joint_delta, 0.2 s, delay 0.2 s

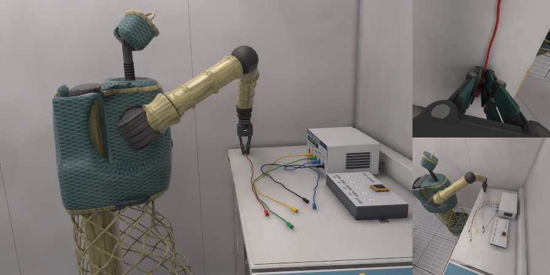R joints 119 -14 54 89 -53 -54 0, 609 321 868, 0 0 -100, -99 17 0, 11. Torso joints 598. Base. Camera 110 -1640 1441, 14 96 -24, 99 -16 -5

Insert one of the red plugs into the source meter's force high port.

R528519508519521489513489 B500500500
